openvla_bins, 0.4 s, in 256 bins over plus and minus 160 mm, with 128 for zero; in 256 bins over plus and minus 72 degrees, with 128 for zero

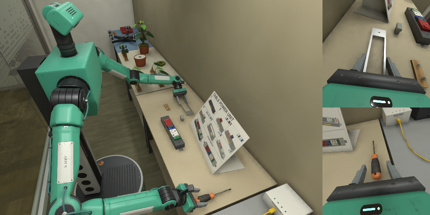R 188 425 877, 81 25 53, 32 57 -76, 60. L 181 -39 1527, 27 92 -28, -95 21 -23, 58. Base. Camera 942, -4 -78 -62

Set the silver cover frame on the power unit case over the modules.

128 127 128 128 128 128 139 120 102 86 128 128 128 112 128 128 128
